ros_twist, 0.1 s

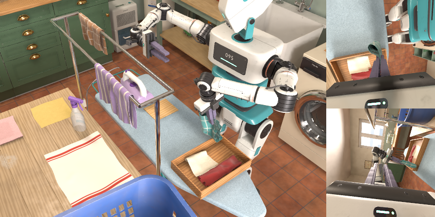R 397 -174 1256, 8 100 0, 0 0 -100, 26. L 380 130 1053, -25 2 -97, -96 8 25, 3. Base. Camera 1276 843 2102, -49 -58 -66, -76 65 -1

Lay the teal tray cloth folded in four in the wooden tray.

right_twist: {linear: {x: 0.000, y: 0.000, z: 0.000}, angular: {x: 0.00, y: 0.00, z: 0.00}}
right_gripper: {position: 0.026}
left_twist: {linear: {x: -0.010, y: 0.147, z: -0.004}, angular: {x: 0.00, y: -0.07, z: 0.00}}
left_gripper: {position: 0.003}
cmd_vel: {linear: {x: 0.000, y: 0.000}, angular: {z: 0.00}}
